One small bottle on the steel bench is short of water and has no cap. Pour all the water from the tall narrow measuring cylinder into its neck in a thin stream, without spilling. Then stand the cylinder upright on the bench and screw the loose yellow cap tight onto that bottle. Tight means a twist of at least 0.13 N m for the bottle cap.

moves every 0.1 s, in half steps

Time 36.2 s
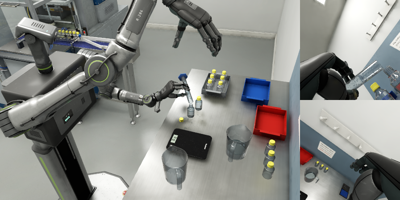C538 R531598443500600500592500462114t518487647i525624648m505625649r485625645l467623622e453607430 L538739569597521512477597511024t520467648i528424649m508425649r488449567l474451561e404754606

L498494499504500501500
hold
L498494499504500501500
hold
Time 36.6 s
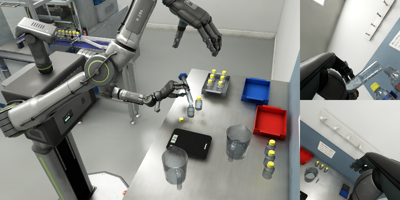C538 R531598443500600500592500462114t518487647i525624648m505625649r485625645l467623622e453607430 L538739569597522513477596512024t520467648i528424649m508425649r488449567l474451561e404753607

L498494499
L497494497504500499500
hold
L497494497504500501500
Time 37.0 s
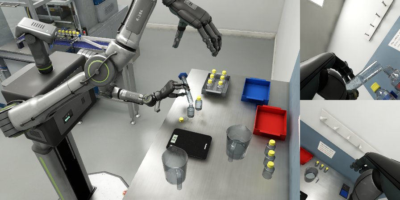C538 R531598443500600500592500462114t518487647i525624648m505625649r485625645l467623622e453607430 L538738569597521513477596514024t520467648i528424649m508425649r488449567l474451561e404753607

L498494499504500501500
L498492499506500500500
L497492497506500500500
L497492497506500500500
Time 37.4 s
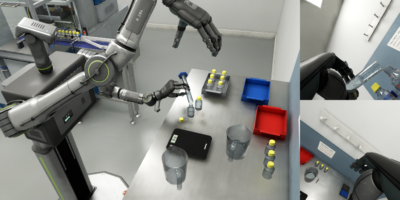C538 R531598443500600500592500462114t518487647i525624648m505625649r485625645l467623622e453607430 L538738569597521514477596517024t520467648i528424649m508425649r488449567l474451561e405753607

L497492497506500500500
L497492497508500500500
L497490497508500500500
L497490497508500500500
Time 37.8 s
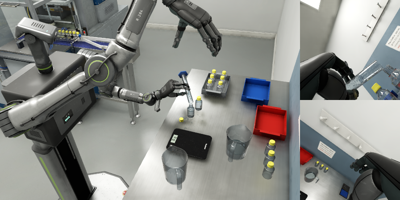C538 R531598443500600500592500462114t518487647i525624648m505625649r485625645l467623622e453607430 L538737568597521515476595520024t520467648i528424649m508425649r488449567l474451561e405752608

L497490497506500500500
L497492497506500500500
L497492497506500500500
hold
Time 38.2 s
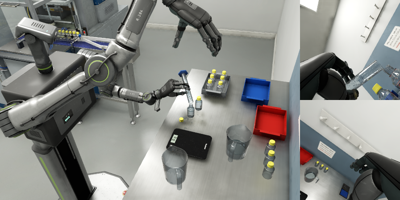C538 R531598443500600500592500462114t518487647i525624648m505625649r485625645l467623622e453607430 L538736568597521515476594524024t520467648i528424649m508425649r488449567l474451561e405752609

L497494497504500501500
hold
hold
hold
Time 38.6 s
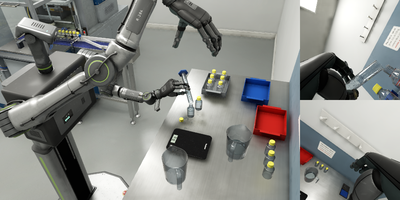C538 R531598443500600500592500462114t518487647i525624648m505625649r485625645l467623622e453607430 L538736568596521516475594525024t520467648i528424649m508425649r488449567l474451561e405751609

hold
hold
hold
hold
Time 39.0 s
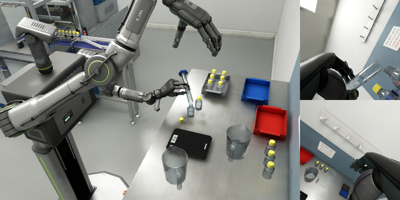C538 R531598443500600500592500462114t518487647i525624648m505625649r485625645l467623622e453607430 L538735568596521516475594525024t520467648i528424649m508425649r488449567l474451561e405751609

L496498501498500499500
L496498501496500499500
L497502503489500499500
L497504505484500500500
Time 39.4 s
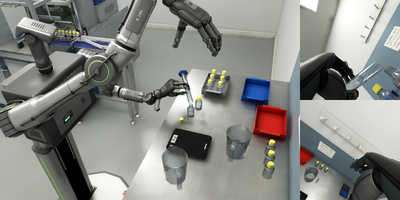C538 R531598443500600500592500462114t518487647i525624648m505625649r485625645l467623622e453607430 L538736568597521515476594523024t520467648i528424649m508425649r488449567l474451561e405752609

L497506505477500500500
L496506507473500501500
L496506507469500500500
L496506507465500499500
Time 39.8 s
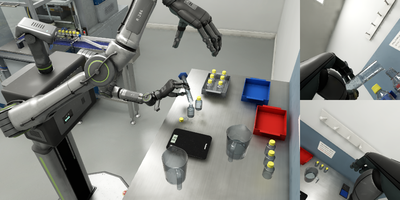C538 R531598443500600500592500462114t518487647i525624648m505625649r485625645l467623622e453607430 L538737569596524512475597509024t520467648i528424649m508425649r488449567l474451561e404753607

L497498505460500497500
L497484503457500495500
L499454502457500495500
L498424501459498495500
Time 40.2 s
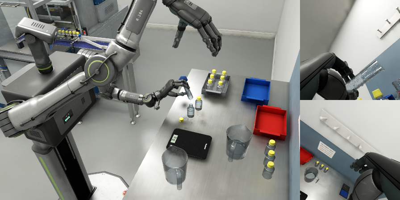C538 R531598443500600500592500462114t518487647i525624648m505625649r485625645l467623622e453607430 L538736570597524506477596486024t520467648i528424649m508425649r488449567l474451561e405754605

L498392499461498494500
L499374496462500496500
L507370490462502496500
L519378480460504499500
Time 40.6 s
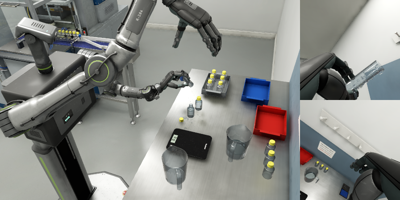C538 R531598443500600500592500462114t518487647i525624648m505625649r485625645l467623622e453607430 L539717570597522500479591464024t520467648i528424649m508425649r488449567l474451561e413751609

L544400465456506500500
L570422452453508503500
L598446435449512504500
L618462426447516504500
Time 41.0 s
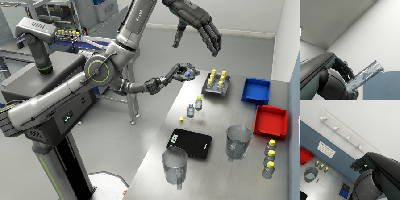C538 R531598443500600500592500462114t518487647i525624648m505625649r485625645l467623622e453607430 L549704563597522490476578442024t520467648i528424649m508425649r488449567l474451561e432749605

L629472419445518505500
L633474418443518503500
L635476417441518504500
L635476417443518505500
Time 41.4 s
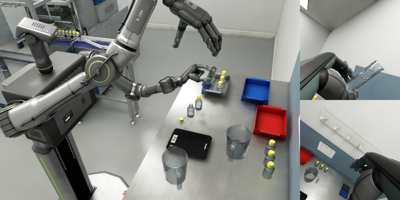C538 R531598443500600500592500462114t518487647i525624648m505625649r485625645l467623622e453607430 L571700549595518473468556423024t520467648i528424649m508425649r488449567l474451561e454748589

L636478415443518505500
L635480417443518505500
L631484418443518505500
L624490422447518504500
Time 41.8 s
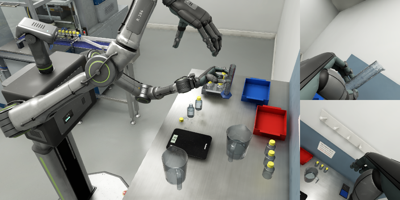C538 R531598443500600500592500462114t518487647i525624648m505625649r485625645l467623622e453607430 L594696534591510459458528414024t519467648i528424649m508425649r488449567l474451561e472742573

L602506434455514504500
L579530449466510503500
L547558468478506504500
L524582483488504501500
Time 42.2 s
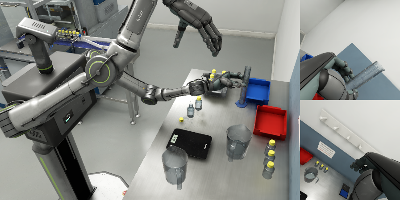C538 R531598443500600500592500462114t518487647i525624648m505625649r485625645l467623622e453607430 L609699525587502451452507413024t519467648i528424649m508425649r488449567l474451561e480737563

L507598494
L500606500498500501500
L496604499
L495598497
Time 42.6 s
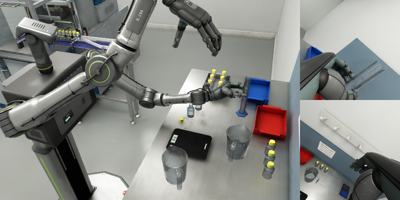C538 R531598443500600500592500462114t518487647i525624648m505625649r485625645l467623622e453607431 L610716524587500451451505413024t519467648i528424649m508425649r488449567l474451561e476741560

L495582497t504461484
L495564497
L496544499
L496528499
